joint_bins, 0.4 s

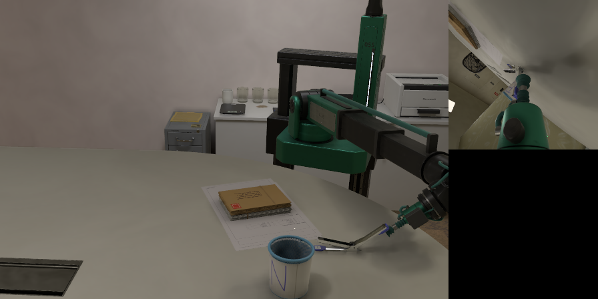R joints -33 95 219 193 -51 -104 23, 843 349 36, 27 -72 -64, 10 68 -73, 40. Torso joints 674. Camera 1837 383 598, -86 -36 -37, -39 92 0

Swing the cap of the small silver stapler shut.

131 125 134 135 126 130 128 255 128
